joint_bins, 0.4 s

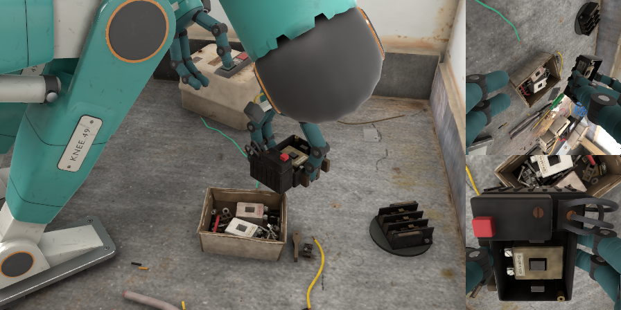R joints 39 52 -35 116 29 -79 -47, 361 -238 140, 0 0 -100, -19 98 0, 62, tips 0 -48 146, 12 32 147, -12 31 146. L joints 45 37 -42 111 -135 46 -23, 372 -25 195, 8 -71 -70, 31 -65 70, 60, tips 0 39 146, 12 -39 147, -12 -38 147. Torso joints 15. Camera -85 -719 651, 46 64 -61, 81 -59 0

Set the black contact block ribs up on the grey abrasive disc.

96 160 113 154 113 156 97 96 128 128 128 128 128 128 128 128 128 128 128 128 128 128 128 128 122 128 128 128 128 128 128 128 128 128 128
